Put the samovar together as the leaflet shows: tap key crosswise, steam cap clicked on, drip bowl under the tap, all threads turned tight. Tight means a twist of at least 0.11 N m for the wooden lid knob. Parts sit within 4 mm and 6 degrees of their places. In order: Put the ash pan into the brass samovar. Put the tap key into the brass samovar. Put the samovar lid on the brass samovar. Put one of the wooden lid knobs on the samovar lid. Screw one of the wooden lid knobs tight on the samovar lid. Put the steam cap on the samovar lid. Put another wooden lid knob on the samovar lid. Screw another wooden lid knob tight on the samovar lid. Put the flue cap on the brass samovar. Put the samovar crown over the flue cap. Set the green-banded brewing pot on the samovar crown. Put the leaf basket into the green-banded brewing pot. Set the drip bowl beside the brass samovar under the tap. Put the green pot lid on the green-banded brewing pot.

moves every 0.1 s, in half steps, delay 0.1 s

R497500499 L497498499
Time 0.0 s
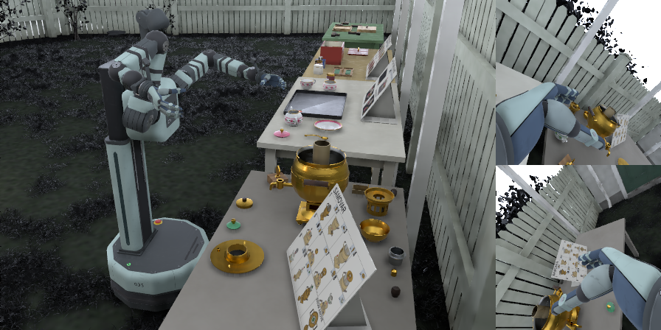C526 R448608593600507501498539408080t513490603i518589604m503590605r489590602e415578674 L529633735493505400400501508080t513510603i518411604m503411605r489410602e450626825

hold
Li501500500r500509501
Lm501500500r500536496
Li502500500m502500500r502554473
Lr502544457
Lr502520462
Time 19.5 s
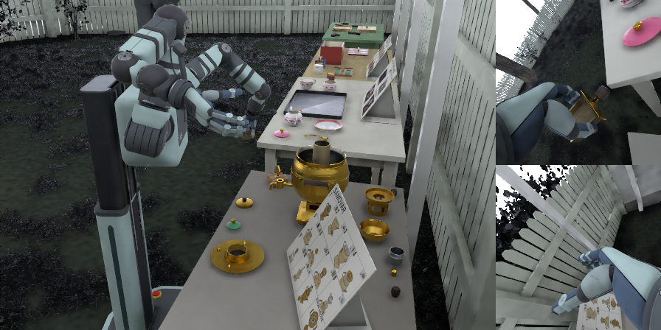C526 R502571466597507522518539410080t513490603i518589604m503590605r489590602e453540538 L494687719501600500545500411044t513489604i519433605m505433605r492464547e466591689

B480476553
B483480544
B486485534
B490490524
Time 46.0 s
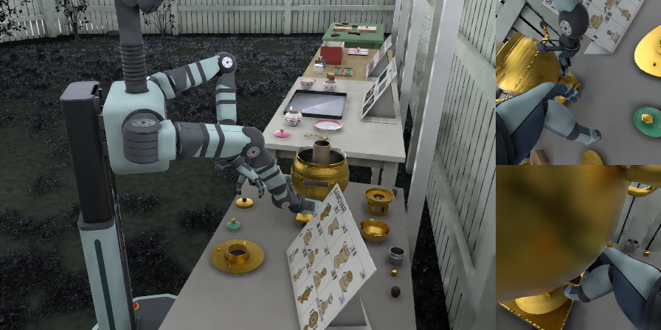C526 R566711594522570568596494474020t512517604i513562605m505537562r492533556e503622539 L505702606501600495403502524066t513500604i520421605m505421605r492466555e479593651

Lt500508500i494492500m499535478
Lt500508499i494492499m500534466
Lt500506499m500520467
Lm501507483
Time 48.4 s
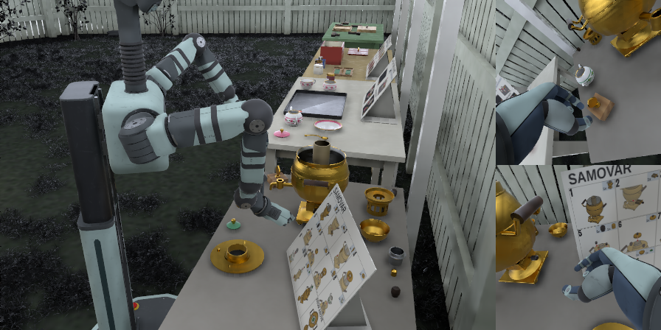C526 R534695557523561576585526454020t512517604i513562605m505537562r492533556e507594516 L517687676501600498401501489007t513475603i513447604m505463562r492466554e450580675

R502486405507506507500 L580538511504470502500
R500488420507504507500 L568534503503474501500
R496490441505504504500 L549526503502480499500i500499500
R495492470 L524512501
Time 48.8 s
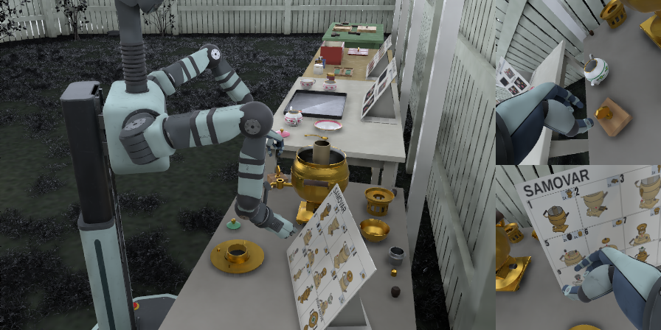C526 R535692538523559578581533451020t512517604i513562605m505537562r492533556e506591503 L533694678500600499405500470014t512480604i513442605m505463562r492466555e464589669

hold
hold
hold
R499500498501500502500 L499498498
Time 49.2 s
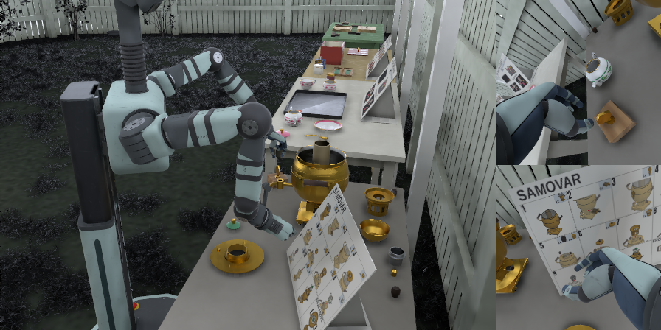C526 R534692536524558578581533451020t512517604i513562605m505537562r492533556e506591499 L535695679500600500406500467015t512480604i513442605m505463562r492466555e467592667

hold
hold
L499498498
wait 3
L497510499
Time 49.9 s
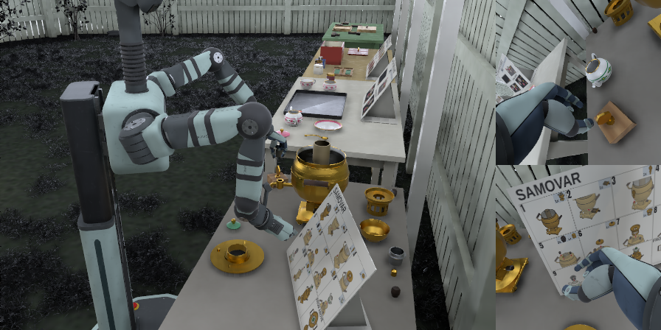C526 R534692536523558578580534451020t512517604i513562605m505537562r492533556e506591499 L535695678500600500406500467015t512480604i513442605m505463562r492466555e467592667

L496524498
L496538498
L497544499
L499542498501500497500e509542499
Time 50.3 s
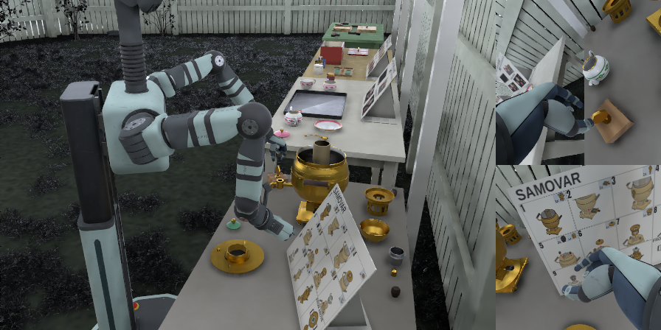C526 R534692536523558578580534451020t512517604i513562605m505537562r492533556e506591499 L535700678500600500406500467015t512480604i513442605m505463562r492466555e469596666

L499536498e506540501
L497530499
L497520499
L499514498
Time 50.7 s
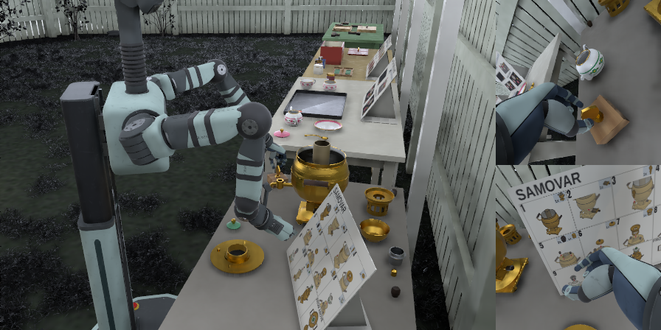C526 R534692536523558578580534451020t512517604i513562605m505537562r492533556e505591499 L535709678501600500406501467015t512480604i513442605m505463562r492466555e470603667

L499510498
hold
L497500499
hold
